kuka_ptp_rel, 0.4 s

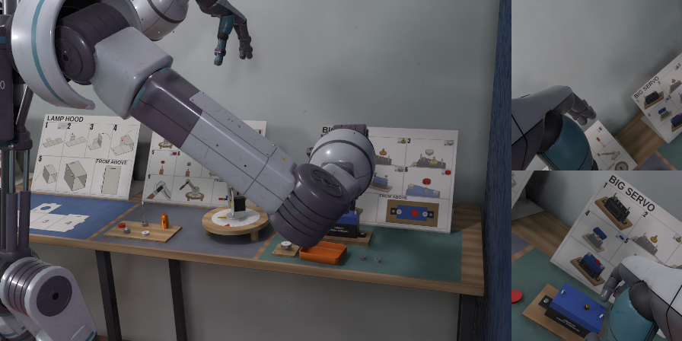R joints 25 52 -20 96 50 -56 5, 665 -429 104, -1 0 -100, 98 22 -1, 34, tips 24 21 139, 23 95 140, 9 55 93. L joints 85 15 -58 109 43 -113 69, 636 -94 513, 0 0 -100, -100 0 0, 119, tips 21 14 152, 30 -130 154, 6 -130 154. Torso joints 553. Base. Camera -726 -1016 704, 80 51 -31, 52 -85 -5

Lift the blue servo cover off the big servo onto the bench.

R: PTP_REL {A1 2.26, A2 -2.23, A3 -1.42, A4 -0.66, A5 -2.06, A6 -1.31, A7 0.97}
R: GRIP(33.8)
L: PTP_REL {A1 0.02, A2 -0.03, A3 -0.01, A4 0.06, A5 0.00, A6 -0.07, A7 0.05}
